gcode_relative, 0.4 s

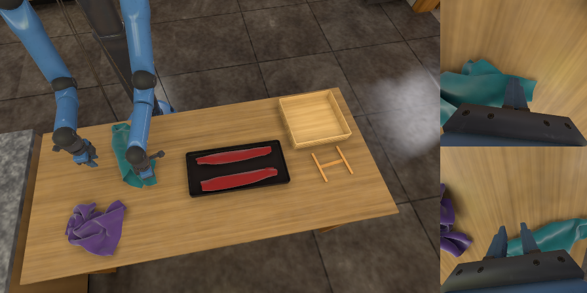R 522 -116 102, 0 0 -100, -100 -3 0, 30. L 596 110 14, 0 0 -100, 97 23 0, 0. Base. Camera 1044 388 1121, -44 5 -90, 16 99 -2

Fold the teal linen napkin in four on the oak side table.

T2 G91 G1 X1.1 Y-0.9 Z15.4 A0.0 B0.9 C0.0 S3.9
